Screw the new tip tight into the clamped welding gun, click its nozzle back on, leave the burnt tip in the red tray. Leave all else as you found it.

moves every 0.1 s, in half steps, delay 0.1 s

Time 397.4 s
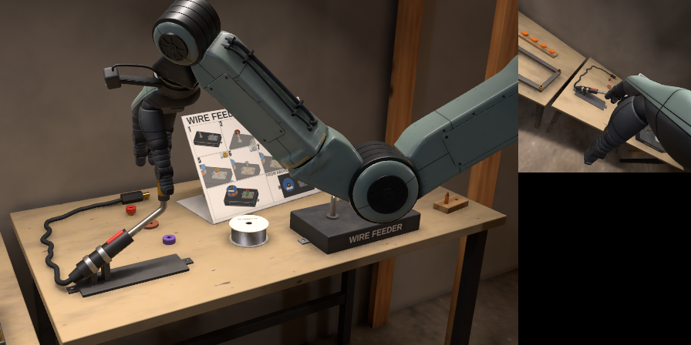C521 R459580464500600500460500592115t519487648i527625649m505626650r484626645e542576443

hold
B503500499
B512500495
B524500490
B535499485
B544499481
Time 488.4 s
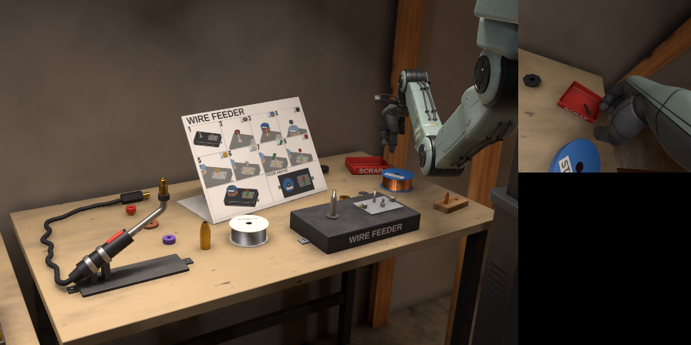C521 R606640693500600501499499600038t519528649i531585650m508585650r487548579e612612581

R560502405498486500500
R556502404498488500500
R552502404496488500500
R550502402496486500500
R548502400496486500500
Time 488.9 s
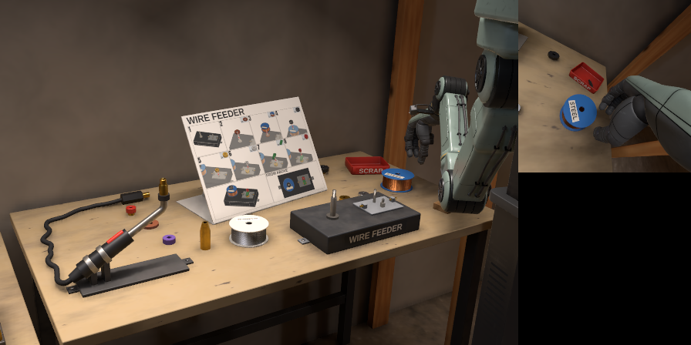C521 R621640667500600501487499599039t519527649i531585650m509585650r487548579e620628565

R544502398498486500500
R540502396498486500500
R534508403496486500500
R528516413496488500500
R521524437496490500500
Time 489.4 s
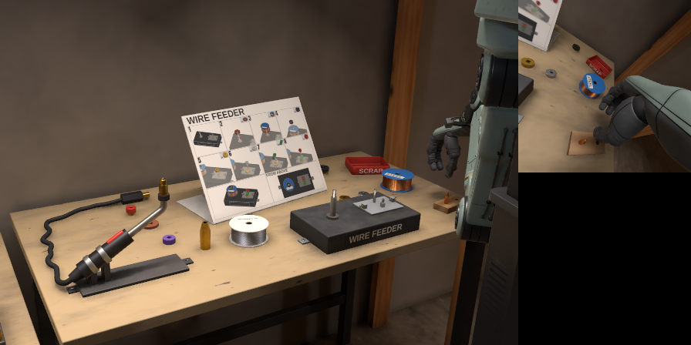C521 R633641637500600501473499596039t519527649i531585650m509585650r487548579e626638547

R511530470
R504524492
R500512500
hold
R500500500
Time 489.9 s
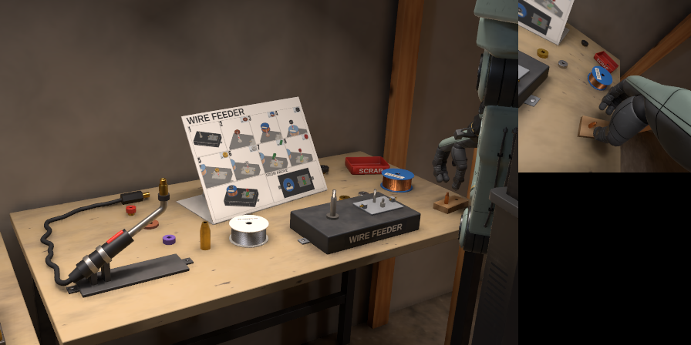C521 R635646631500600500470500595039t519527649i531585650m509585650r487548579e626641540

hold
R500506500500502500500t500504500i500498500m500497500
R500516500500506500500t500505500i500496500m500495500
R500532500500512500500t500505500
R498550500500520500500t500505500i500496500m500495500
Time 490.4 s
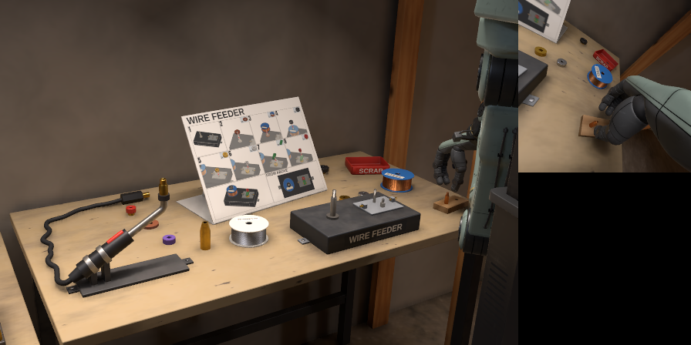C521 R635649631500600500473500596032t519531649i531582650m509582650r487548579e625642539

R498554500500520500500t500504500i500497500m500495500
R498540500502514500500t500504500i500497500m500495500
R500522500502508500500t500504500i500496500m500495500
Rt500504500m500495500
Rt500504500i500496500m500495500
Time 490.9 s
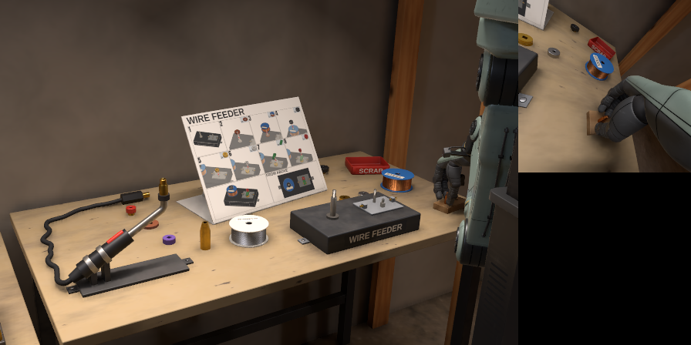C521 R635659631500600500486500599021t519536649i531578650m509575650r487548579e622645531

Rt500504500i500496500m500495500
Rt500504500m500495500
Rt500504500i500496500m500495500
Rt500505500i500496500m500495500
Rt500505500i500496500m500495500
